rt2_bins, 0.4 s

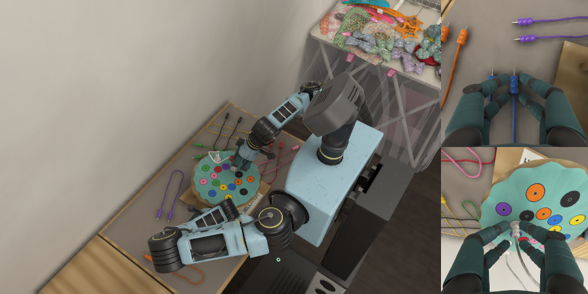R 363 -56 160, 32 12 -94, -35 94 0, 13, tips 19 -15 131, 19 15 131, -19 15 131, -19 -16 131. L 379 199 25, 51 18 -84, 32 -95 0, 14, tips 19 15 131, 19 -15 131, -19 -15 131, -19 15 131. Base. Camera -92 681 1360, 36 -49 -79, -80 -60 0

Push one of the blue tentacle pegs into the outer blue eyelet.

0 128 128 128 128 128 128 224 128 128 128 128 128 128 128 128 128 128 128 128 128 128 128 128 128 128 222 128 128 128 128 128 128 128 129 127 128 128 128 128 128 128
